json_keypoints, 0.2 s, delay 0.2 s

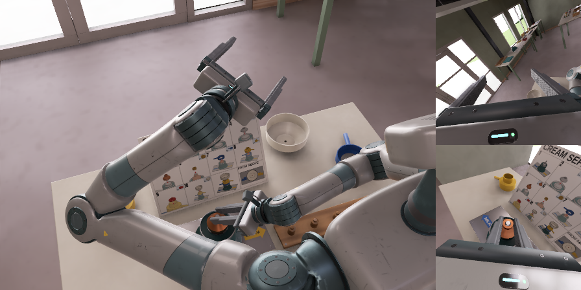R 498 159 962, 59 50 -64, 64 -77 -1, 29. L 506 54 1521, 61 -77 -21, -76 -49 -41, 128. Camera -117 435 2130, 58 -26 -77, -43 -90 -2
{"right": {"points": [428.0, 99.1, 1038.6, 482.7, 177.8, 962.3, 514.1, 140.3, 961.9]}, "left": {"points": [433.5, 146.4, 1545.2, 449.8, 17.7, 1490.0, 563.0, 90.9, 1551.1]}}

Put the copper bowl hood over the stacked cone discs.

{"right": {"points": [427.9, 98.9, 1029.1, 485.8, 173.9, 952.9, 510.8, 144.1, 952.5]}, "left": {"points": [433.3, 146.1, 1545.3, 449.8, 17.4, 1489.9, 562.8, 90.6, 1551.3]}}
